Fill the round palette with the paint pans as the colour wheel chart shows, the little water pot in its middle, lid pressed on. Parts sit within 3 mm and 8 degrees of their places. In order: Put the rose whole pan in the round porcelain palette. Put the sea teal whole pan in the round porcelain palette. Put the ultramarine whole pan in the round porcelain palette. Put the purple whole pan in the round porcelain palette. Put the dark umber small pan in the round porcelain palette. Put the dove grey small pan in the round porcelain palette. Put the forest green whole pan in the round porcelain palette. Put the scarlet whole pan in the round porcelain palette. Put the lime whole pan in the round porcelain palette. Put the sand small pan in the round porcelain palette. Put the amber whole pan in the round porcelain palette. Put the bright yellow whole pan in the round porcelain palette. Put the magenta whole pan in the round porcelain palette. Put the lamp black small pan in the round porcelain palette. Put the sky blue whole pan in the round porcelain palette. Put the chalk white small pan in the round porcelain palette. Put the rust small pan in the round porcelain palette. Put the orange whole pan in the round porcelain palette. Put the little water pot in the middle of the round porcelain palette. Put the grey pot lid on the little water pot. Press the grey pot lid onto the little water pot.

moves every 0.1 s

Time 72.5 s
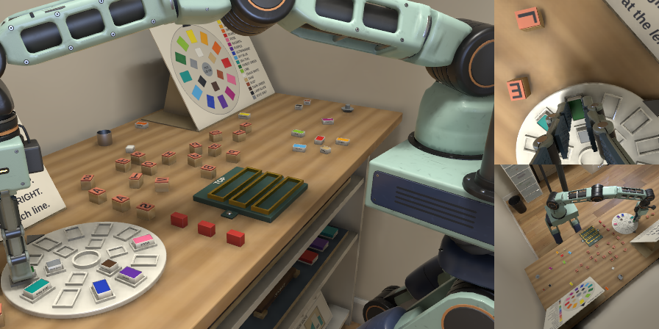C524 R421601392501600500450500587018e501518426

hold
hold
R498503499
R498500499
hold
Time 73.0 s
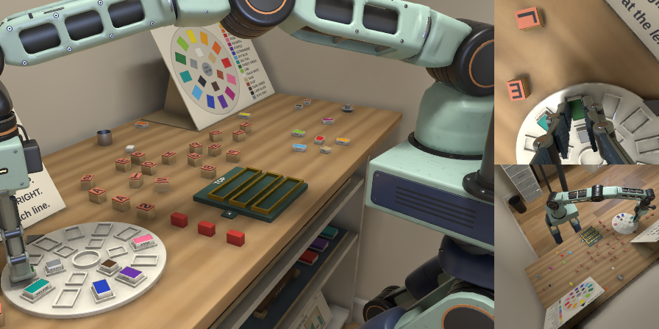C524 R421601392501600500450500587018e501519426

R498501499
R498503499
R498505499
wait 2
R498500499
R498496499
R498495499
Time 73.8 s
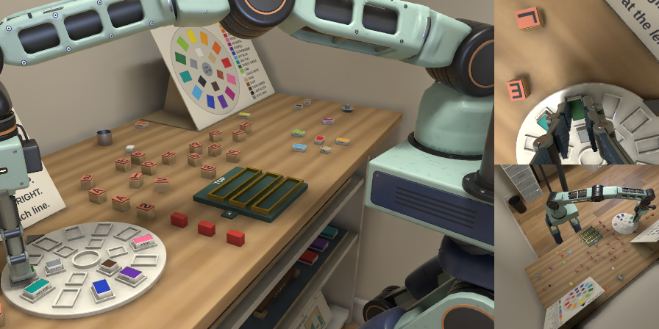C524 R421601392501600500450500587018e501519426

hold
hold
hold
R501502501
R501504501
